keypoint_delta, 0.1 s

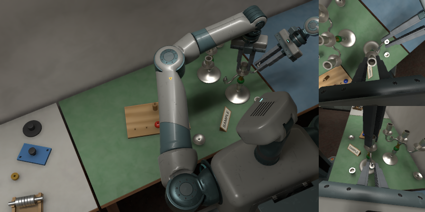R 360 1236 1010, -74 64 -21, -27 0 96, 17. L 286 1192 975, 0 100 0, 98 0 -22, 29. Base. Camera 1388, -4 83 55, 100 5 0

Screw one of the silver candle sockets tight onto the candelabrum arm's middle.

R500500500495500516504500484 L499502501465500494535500503 B500500500
